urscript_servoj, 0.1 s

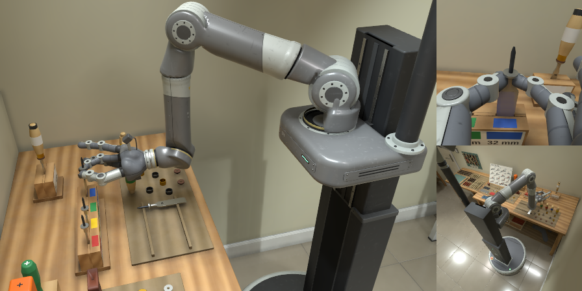R joints 30 66 -1 113 6 -103 120, 693 -231 1006, 99 -7 -8, -7 -100 5, 2, tips 0 -13 174, 30 96 176, 0 12 176, -30 95 176. Torso joints 915. Base. Camera 631 819 1721, -26 -80 -54, -95 31 1
servoj([0.5203, 1.1578, -0.0120, 1.9697, 0.1063, -1.7937, 2.0999])
rq_move(252)
set_thumb([0.000, -0.013, 0.174])
set_index([0.030, 0.096, 0.176])
set_middle([0.000, 0.012, 0.176])
set_ring([-0.030, 0.095, 0.176])
set_torso([0.915])
set_base([0.000, 0.000, 0.0000])

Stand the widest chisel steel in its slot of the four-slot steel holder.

servoj([0.4596, 1.1385, -0.0685, 1.9746, 0.0856, -1.6830, 2.0947])
rq_move(255)
set_thumb([0.000, 0.019, 0.154])
set_index([0.030, 0.095, 0.176])
set_middle([0.000, -0.036, 0.142])
set_ring([-0.030, 0.094, 0.176])
set_torso([0.918])
set_base([0.000, 0.000, 0.0002])
